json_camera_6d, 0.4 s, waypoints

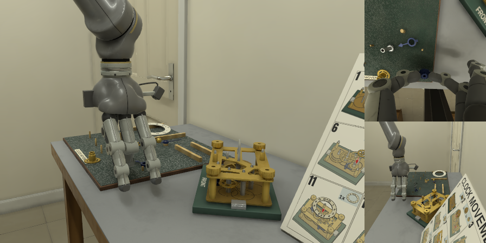R -128 83 632, 0 97 23, 50 20 -84, 17, tips 0 -23 158, 30 107 171, 0 18 160, -30 108 169. Base. Camera 267, 1 -97 -22
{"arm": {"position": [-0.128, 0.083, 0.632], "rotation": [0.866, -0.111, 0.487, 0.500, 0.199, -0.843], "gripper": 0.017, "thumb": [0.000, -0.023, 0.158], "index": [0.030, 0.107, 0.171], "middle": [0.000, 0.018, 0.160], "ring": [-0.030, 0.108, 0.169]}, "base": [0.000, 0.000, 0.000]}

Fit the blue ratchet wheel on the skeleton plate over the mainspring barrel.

{"arm": {"position": [-0.128, 0.063, 0.628], "rotation": [0.866, -0.108, 0.488, 0.500, 0.198, -0.843], "gripper": 0.002, "thumb": [0.000, -0.020, 0.157], "index": [0.030, 0.097, 0.175], "middle": [0.000, 0.011, 0.157], "ring": [-0.030, 0.098, 0.175]}, "base": [0.000, 0.000, 0.000]}
